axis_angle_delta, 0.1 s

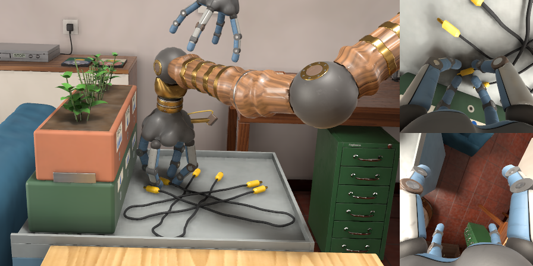R 713 -341 289, 32 -5 -95, -22 -98 -2, 195, tips 0 -110 179, 109 0 179, 0 109 179, -109 0 179. L 736 120 22, 7 -13 -99, -96 28 -10, 41, tips 0 30 179, 30 0 179, 0 -30 179, -30 0 178. Camera 495 1308 510, 13 -95 -30, -99 -14 3

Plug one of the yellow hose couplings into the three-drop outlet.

right position: 0.0 0.0 0.0; index: 0.0 0.0 0.0
left position: 0.1 0.1 0.8; rotation: -0.69 -0.66 0.29 0.1; gripper: 3.9; thumb: 0.0 -0.2 0.0; index: -0.2 0.0 0.0; middle: 0.0 0.3 0.0; ring: 0.2 0.0 0.0
